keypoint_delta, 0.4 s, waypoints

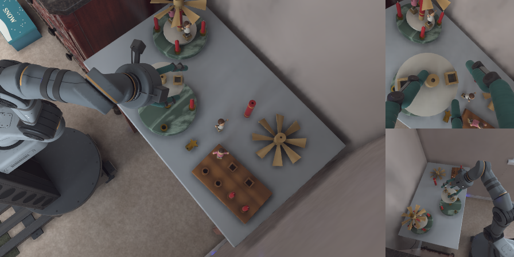R -53 815 400, 42 78 46, 66 -62 43, 81. Camera 1051, 0 95 31, 100 0 0

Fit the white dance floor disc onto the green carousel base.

R500619501504499500497504497
